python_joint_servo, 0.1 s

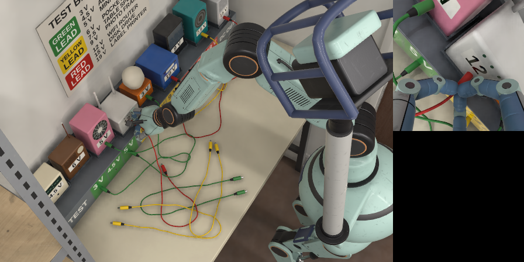R joints -21 37 109 39 -18 43, 596 189 107, 68 7 -73, 33 -92 21, 2, tips 0 -9 133, 6 4 130, -8 7 134. Torso joints 287. Base. Camera -164 806 1541, 34 -41 -84, -83 -55 -7
arm.servo_j([-0.362, 0.642, 1.898, 0.686, -0.322, 0.757])
arm.gripper.move(0.002)
arm.move_thumb(0.000, -0.009, 0.133)
arm.move_index(0.006, 0.004, 0.130)
arm.move_middle(-0.008, 0.007, 0.134)
torso.move(0.287)
base.move(0.000, 0.000, 0.000)

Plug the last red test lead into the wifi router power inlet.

arm.servo_j([-0.363, 0.641, 1.900, 0.684, -0.324, 0.759])
arm.gripper.move(0.005)
arm.move_thumb(0.000, -0.015, 0.132)
arm.move_index(0.012, 0.007, 0.132)
arm.move_middle(-0.012, 0.007, 0.132)
